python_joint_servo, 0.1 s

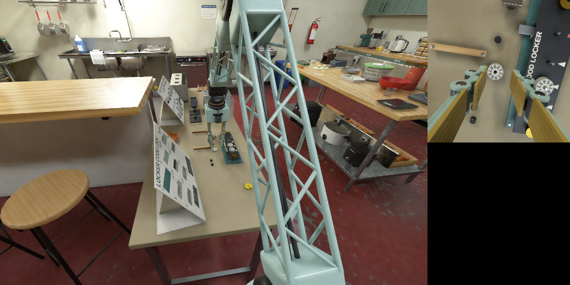R joints 21 40 99 0 40 1, 775 -281 62, 0 0 -100, -37 -93 0, 44. Torso joints 34. Base. Head -31 36. Camera 56 165 680, 69 -41 -59, -51 -86 0
arm.servo_j([0.361, 0.704, 1.731, -0.001, 0.703, 0.017])
arm.gripper.move(0.044)
torso.move(0.034)
base.move(0.000, 0.000, 0.000)
head.move(-0.538, 0.629)

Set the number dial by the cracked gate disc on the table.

arm.servo_j([0.403, 0.680, 1.723, 0.000, 0.738, -0.047])
